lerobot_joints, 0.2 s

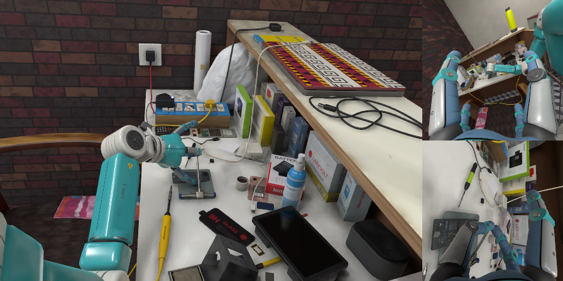R joints 27 13 14 93 -37 -72 104, 569 -533 72, 52 -74 -44, -58 -68 46, 0, tips 0 -5 120, 76 0 122, 0 5 121, -73 0 123. L joints 37 44 -14 137 -83 47 -85, 338 61 326, 8 -99 -7, -95 -10 31, 126, tips 0 73 123, 73 0 123, 0 -73 123, -73 0 123. Torso joints 362. Camera -131 -443 528, 85 -16 -51, -14 -99 7
{"right_j1.pos": 26.9, "right_j2.pos": 13.2, "right_j3.pos": 13.6, "right_j4.pos": 93.4, "right_j5.pos": -36.7, "right_j6.pos": -71.9, "right_j7.pos": 103.9, "right_grip.pos": 0, "right_thumb_x.pos": 0.0, "right_thumb_y.pos": -4.8, "right_thumb_z.pos": 120.5, "right_index_x.pos": 75.8, "right_index_y.pos": 0.0, "right_index_z.pos": 121.7, "right_middle_x.pos": 0.0, "right_middle_y.pos": 5.4, "right_middle_z.pos": 121.3, "right_ring_x.pos": -73.5, "right_ring_y.pos": 0.0, "right_ring_z.pos": 122.8, "left_j1.pos": 37.0, "left_j2.pos": 44.1, "left_j3.pos": -13.9, "left_j4.pos": 136.7, "left_j5.pos": -82.6, "left_j6.pos": 47.4, "left_j7.pos": -85.2, "left_grip.pos": 100, "left_thumb_x.pos": 0.0, "left_thumb_y.pos": 72.7, "left_thumb_z.pos": 123.1, "left_index_x.pos": 72.8, "left_index_y.pos": 0.0, "left_index_z.pos": 123.1, "left_middle_x.pos": 0.0, "left_middle_y.pos": -72.8, "left_middle_z.pos": 123.1, "left_ring_x.pos": -72.8, "left_ring_y.pos": 0.0, "left_ring_z.pos": 123.1, "t1.pos": 362.4}

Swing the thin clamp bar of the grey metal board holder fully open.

{"right_j1.pos": 24.5, "right_j2.pos": 13.1, "right_j3.pos": 13.9, "right_j4.pos": 95.2, "right_j5.pos": -35.8, "right_j6.pos": -67.9, "right_j7.pos": 105.7, "right_grip.pos": 0, "right_thumb_x.pos": 0.0, "right_thumb_y.pos": 17.4, "right_thumb_z.pos": 101.6, "right_index_x.pos": 75.7, "right_index_y.pos": 0.0, "right_index_z.pos": 121.8, "right_middle_x.pos": 0.0, "right_middle_y.pos": -26.0, "right_middle_z.pos": 90.2, "right_ring_x.pos": -75.4, "right_ring_y.pos": 0.0, "right_ring_z.pos": 122.0, "left_j1.pos": 37.1, "left_j2.pos": 44.1, "left_j3.pos": -14.0, "left_j4.pos": 136.6, "left_j5.pos": -82.7, "left_j6.pos": 47.4, "left_j7.pos": -85.1, "left_grip.pos": 100, "left_thumb_x.pos": 0.0, "left_thumb_y.pos": 72.7, "left_thumb_z.pos": 123.1, "left_index_x.pos": 72.8, "left_index_y.pos": 0.0, "left_index_z.pos": 123.1, "left_middle_x.pos": 0.0, "left_middle_y.pos": -72.8, "left_middle_z.pos": 123.1, "left_ring_x.pos": -72.8, "left_ring_y.pos": 0.0, "left_ring_z.pos": 123.1, "t1.pos": 362.3}
